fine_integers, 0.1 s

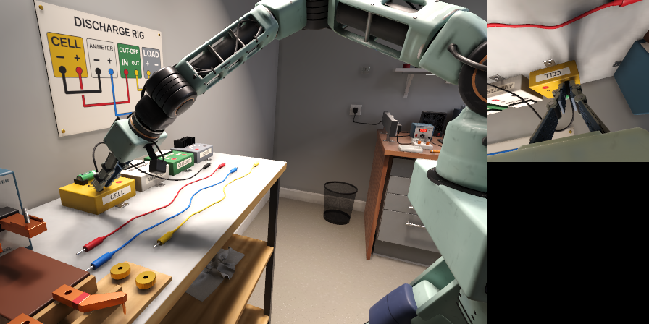R 724 13 73, 70 -5 -71, 7 100 0, 11. Base. Camera 251 452 298, 30 -91 -30, -95 -32 2
72391,1319,7279,770,23589,-327,1083,0,0,0

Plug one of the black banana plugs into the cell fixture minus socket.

72395,1322,7279,770,23593,-327,0,12,-1,0
